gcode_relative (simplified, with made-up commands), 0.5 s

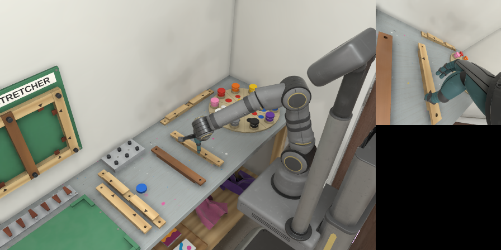R 405 145 77, -1 -1 -100, 67 -74 0, 53, tips 13 7 104, 18 72 106, 4 72 105. Base. Camera -224 878 1019, 52 -55 -65, -74 -68 -1

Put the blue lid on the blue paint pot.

G91 G1 X28.0 Y115.9 Z-0.1 A0.6 B0.0 C11.1 S52.7
